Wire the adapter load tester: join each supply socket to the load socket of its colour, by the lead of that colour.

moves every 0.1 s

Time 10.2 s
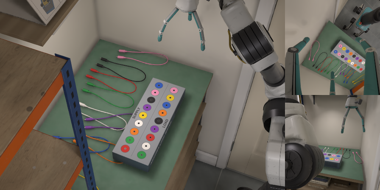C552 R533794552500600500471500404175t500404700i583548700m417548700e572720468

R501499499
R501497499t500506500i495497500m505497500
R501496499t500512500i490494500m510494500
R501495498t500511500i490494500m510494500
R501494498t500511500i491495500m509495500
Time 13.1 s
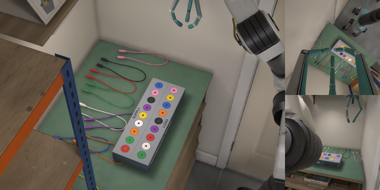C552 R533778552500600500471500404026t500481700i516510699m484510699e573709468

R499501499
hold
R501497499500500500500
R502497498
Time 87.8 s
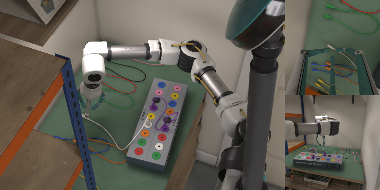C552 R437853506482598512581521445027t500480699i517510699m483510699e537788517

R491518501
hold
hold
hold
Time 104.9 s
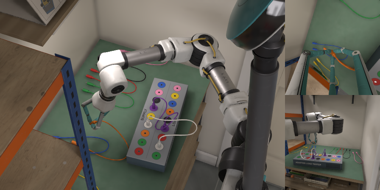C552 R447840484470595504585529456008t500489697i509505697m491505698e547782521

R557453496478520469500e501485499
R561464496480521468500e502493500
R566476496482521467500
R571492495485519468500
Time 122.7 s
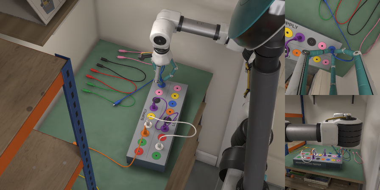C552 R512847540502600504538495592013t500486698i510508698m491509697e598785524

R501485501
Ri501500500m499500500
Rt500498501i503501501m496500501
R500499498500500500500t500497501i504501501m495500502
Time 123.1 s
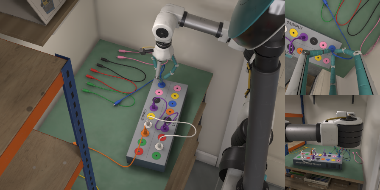C552 R512844540500600500538500593016t500485698i512509698m489508697e599785524

Rt500496501i504501501m495501502
Rt500497501i503500501
hold
Rm499500501
R501498499
hold
R502498499
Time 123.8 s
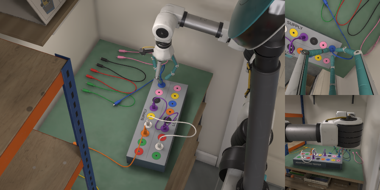C552 R512844540500600500538500593023t500482699i515509699m485509700e599785524

hold
hold
hold
R498498498t500502500i498499500m503498500
R497497498t500504500i496498500m505497500
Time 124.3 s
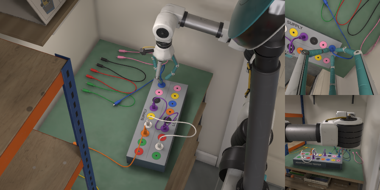C552 R513844540500600500538500593022t500482699i515509699m485509700e600785524

R497497498t500504500i496498500m505497500
Rt500504500i496498500m505497499
Rt500504500i496498500m505497499
Rt500504500i496498500m504497500
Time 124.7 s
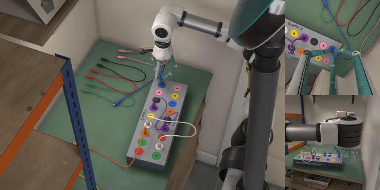C552 R512844540500600500538500593009t500488699i510506699m492505699e599785524

Rt500504500i496497500m503498500
Rt500504500i496497500m503498500
Rt500501500i500499500m499500500
Rt500504499i494496498m506497498
Rt500509497i489493495m511493495
Rt500512495i485491493m515491493
R501501497
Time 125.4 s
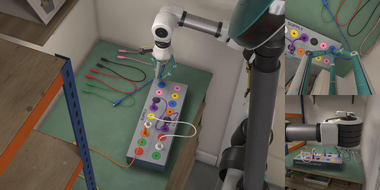C552 R512844540500600500538500593001t500492699i506504699m495503699e599785524

R502503496t500511496m514492494
R503506495
R502510496
R502515498
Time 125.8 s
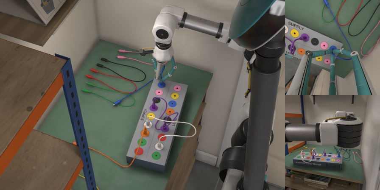C552 R512845539499600500538500593001t500492699i506504699m495503699e600785524

R501518499
R501518500
hold
hold
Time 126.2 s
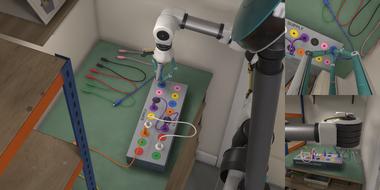C552 R512846539499600501538500592001t500493698i507504698m495503697e600785524

hold
R502510501
R503506501
R504505502
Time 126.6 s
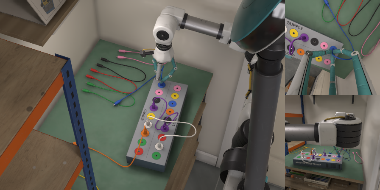C552 R512846539499600500538500593001t500493698i506504698m495503698e600785524

R504505501
R503510501
R502514500
R502514499
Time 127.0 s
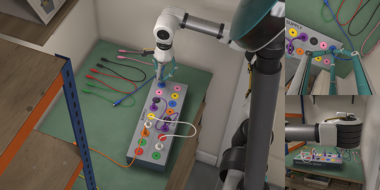C552 R513846540499600500538500593001t500493699i506504698m496504698e600786524

hold
hold
R503516500
R503518500
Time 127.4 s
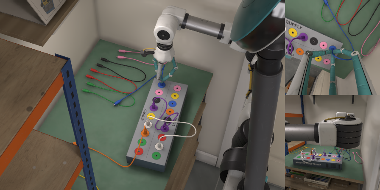C552 R513846540498600501538500593001t500493698i506505698m496504698e600786523

hold
hold
hold
R502508499t500508497i487492496m511492496
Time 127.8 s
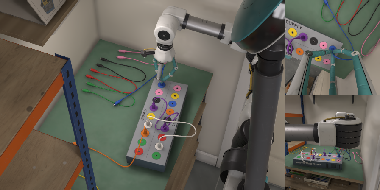C552 R513846540498600501538500593001t500493699i507504698m496504697e601786523

R501500499t500501499i495497499m503497499
R500498499t500494500i504502501m493503501
Rt500492501i507504502m490505502
R501496498t500492502i508504502m489505502
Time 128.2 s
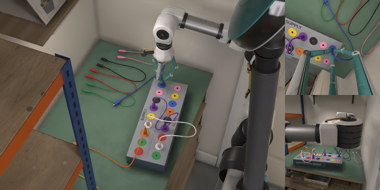C552 R513846540500600500538500593012t500487699i511506699m490506699e600786524

R501494498t500497501i504502501m495502501
R500493498
R500494498
hold
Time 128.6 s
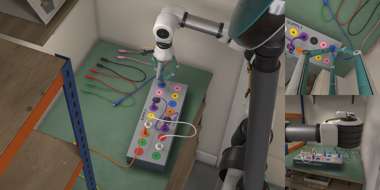C552 R513845540500600500538500593021t500483700i515508700m485508700e600785524

hold
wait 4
R500500498
hold
hold
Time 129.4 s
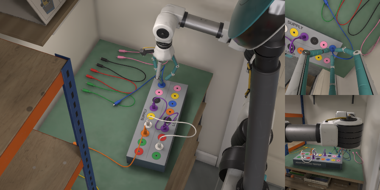C552 R513845540500600500538500593021t500483700i515508700m485508700e600785524

R500499499
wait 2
R499499498t500502499i498499499m502499499
R499498498t500506498i492496497m507496498
Rt500502500i498499500m502499500
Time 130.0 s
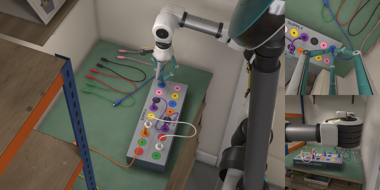C552 R512845540500600500538500593011t500487698i510506698m490506698e599785524

R499498499t500503501i498499501m502499501
Rt500503501i498499501m502499501
R500499499t500505500i496498500m504498500
Rt500505500i496498500m504498500
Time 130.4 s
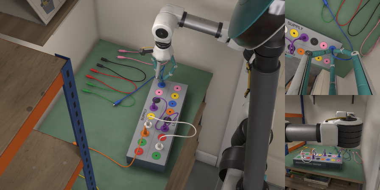C552 R512844540500600500538500593005t500492699i508505699m492505699e599785524

Rt500505500i496498500m504498500
Rt500501500i496498500m500501500
Rt500502499i498499499m502499499
Rt500507498i493495497m508495497
Rt500510496i490494495m512493495
hold
Rt500509497
R500501498
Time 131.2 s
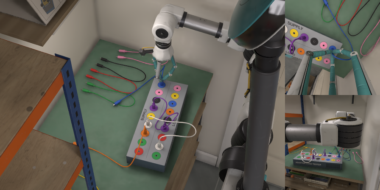C552 R512844540500600500538500593002t500494699i505504699m493504699e599785524

R500504497
R500507496
R501511497t500509496i489493495m512492495
R501515498t500510496i487492495m513491495
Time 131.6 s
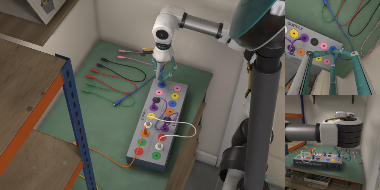C552 R512845539499600501538500593001t500495698i506504699m493506698e599785524

R501519498t500510496i486491494m515490494
hold
R501517499
hold
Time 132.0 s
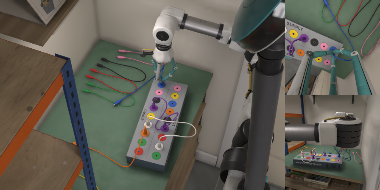C552 R512846539499600501538500592001t500497697i506504698m493508697e599785524

hold
R502506499m514488496
R502496499t500504499i490494497m510490498
R501487499t500494501i500500499m500496500
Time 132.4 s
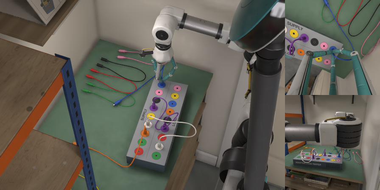C552 R512845539500600501538500593001t500495698i506503699m493506698e599786524

R501476499t500486501i509506500m492502501
R498461497t500486501i510508501m490504501
R493450495i509506501
R478449492499504501500i503502501
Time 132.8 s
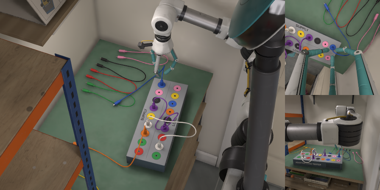C552 R510833539499600500538500592026t500480699i517510699m483510699e597784524

R461457489497509503500m499500500
R446477486495514504500
R440499485494517505500e456493503
R442522485493519506500
